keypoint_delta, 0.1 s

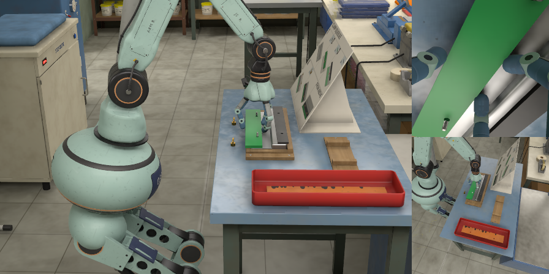R 146 725 1791, -3 100 1, 100 3 -6, 60, tips 0 -47 147, 28 18 144, -28 18 144. Base. Camera 758, -1 39 92, 100 2 0

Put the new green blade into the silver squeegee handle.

R501503500487498501508500499t500501500i508503502m492503502 B500500500
